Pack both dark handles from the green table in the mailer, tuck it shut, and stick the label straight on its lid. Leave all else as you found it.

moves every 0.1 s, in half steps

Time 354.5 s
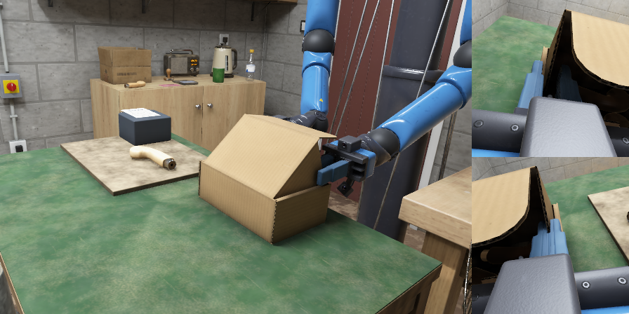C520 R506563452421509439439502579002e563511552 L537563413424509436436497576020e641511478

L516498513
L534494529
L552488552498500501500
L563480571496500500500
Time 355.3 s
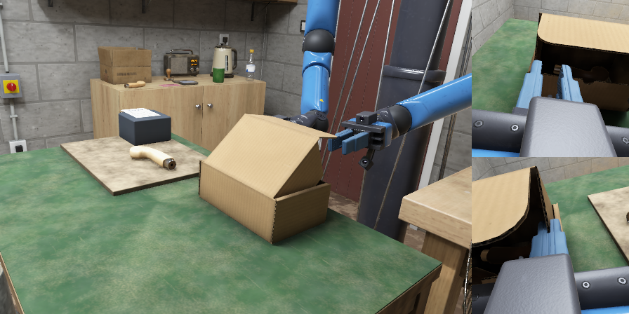C520 R506563453421509439439502579002e563511552 L553555434425511434435508575022e664505474

L479460526500500465500
L472462521504504464505
L466462517502510464500
L465462515500514463505
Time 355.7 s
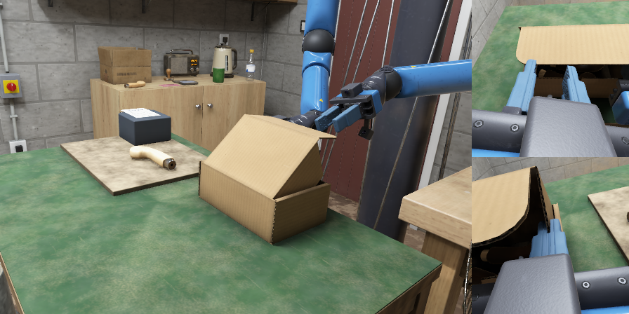C520 R506563452421509439439502579002e563511552 L547545440430533437442526577035e665505472

L462466514495516458500
L459472515492520456505
L457476516490526450500
L457480516488532446504
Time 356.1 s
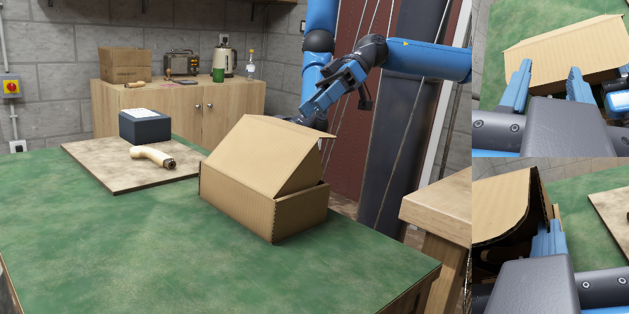C520 R506563452421509439439502579002e563511552 L538539443436553445467546582045e655508473

L455484517487538443500
L453488518485542439506
L451492518486552436500
L453494518490558435503
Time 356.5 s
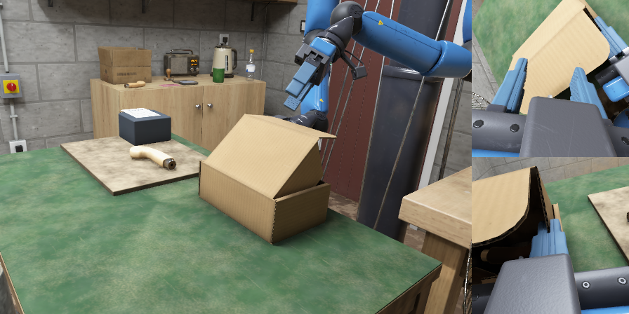C520 R506563453421509439439502579002e563511552 L527536447449575457519558579055e635511474

L459498517495558441500
L465504515500556450500
L475516506500542465500
L483530501501522482500
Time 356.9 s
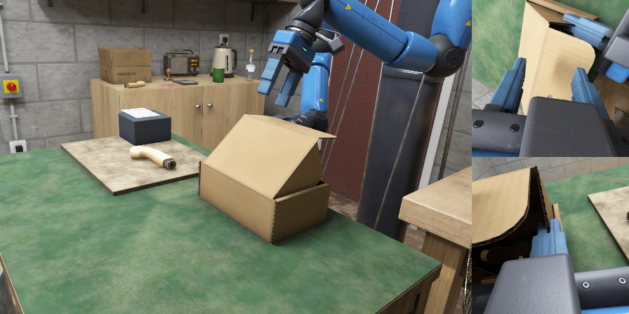C520 R506563452421509439439502579002e563511552 L519537450467590473567543560058e615510473

L490540498501510493500
R500498500498500501518 L494540496
L499526498
hold
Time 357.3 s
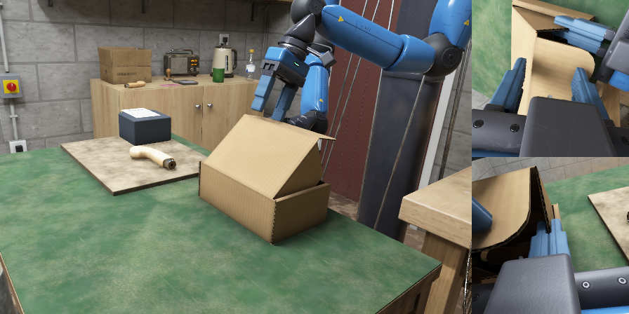C520 R506563452421509439439502579012e563511552 L518545450468591475571540557058e614510472

hold
L500500500
hold
hold
R516498513
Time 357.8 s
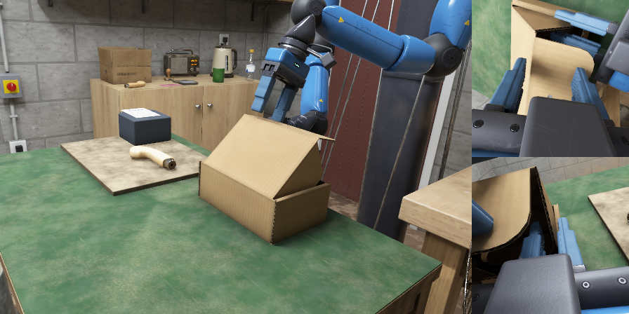C520 R506563453421509439439503579020e563511552 L518545449468591475571541557058e614510472

R533496527
R543494536502502499500
R540492542503502497500
R497492545510508483500
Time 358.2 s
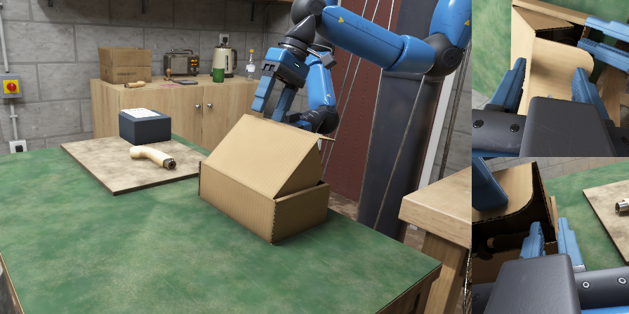C520 R514562461420513441441503580020e564511562 L518545450468591475571541557058e614510472

R452492544516512467500
R431492536515508463500
R424492526509504466500
R425494512506500469500
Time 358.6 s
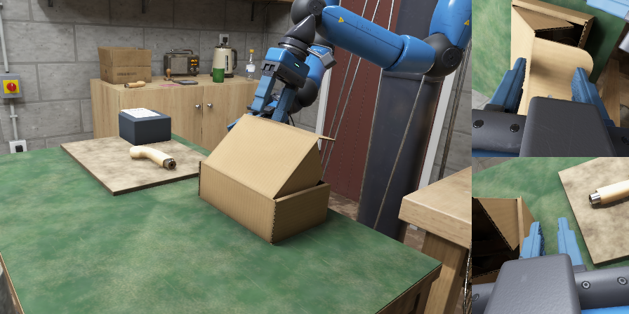C520 R498560468425540447447510584020e568511570 L518545450468591475571541557058e614510472

R430498493504496472500
R435502475502494475495
R442508460502490475500
R448516448504484474492
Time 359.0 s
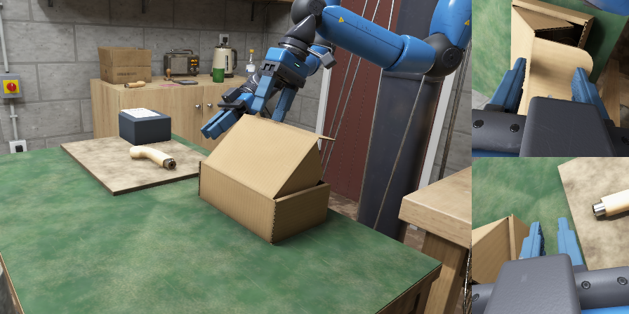C520 R484561462438554444444519581020e566511561 L518545450468591475571541557058e614510472

R455518439502476475500
R462518431503470477500
R470516430509460485497
R477514431512450497496
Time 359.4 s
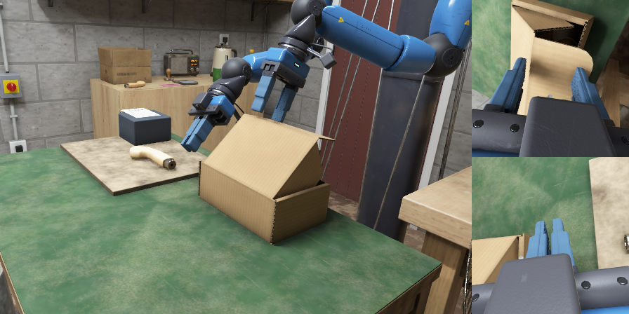C520 R476565449458563435431525568008e552510545 L518545450468591475571541557058e614510472

R489512437518442512500
R497510447523434523500
R506508458529428533500
R514506466531424543494
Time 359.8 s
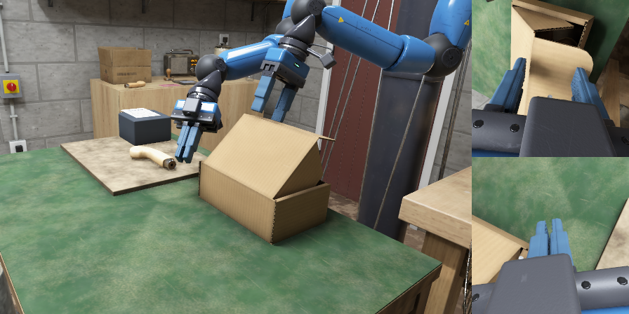C520 R475568436481571432404502529007e539504532 L518545450468591475571541557058e614510472

R519506472533424547500
R521504478532426545500
R523504482531428541500
R521504487528432536500
